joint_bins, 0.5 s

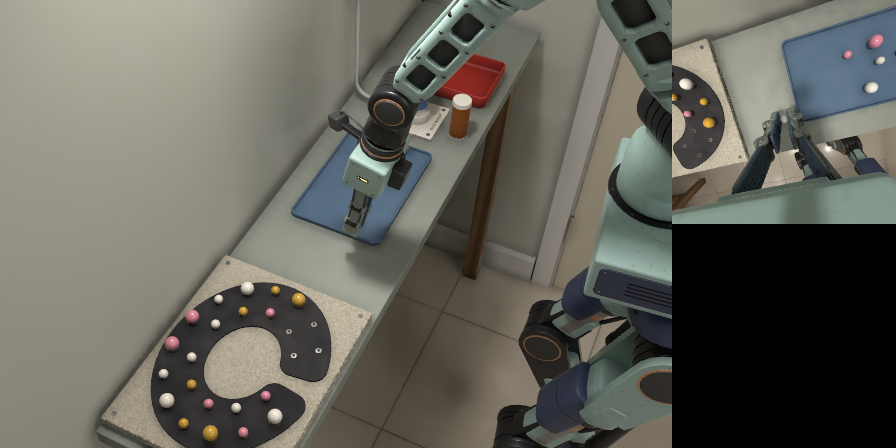R joints -36 30 -23 124 21 18 4, 464 104 80, 21 -3 -98, -11 -99 0, 12. Torso joints 391. Base. Camera 164 1004 1108, 24 -63 -74, -94 -35 0

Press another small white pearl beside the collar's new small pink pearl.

73 155 109 83 132 157 174 0 128 128 128 128
